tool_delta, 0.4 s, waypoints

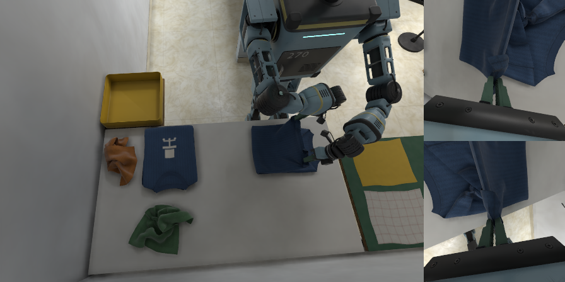R 449 945 484, -38 93 -2, -92 -38 -5, 6. L 461 944 262, -38 92 -2, 92 38 5, 7. Base. Camera 1114, 1 94 35, 100 -1 0

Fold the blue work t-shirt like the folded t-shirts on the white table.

R500452528487500500501 L500548528513500500497 B500500500
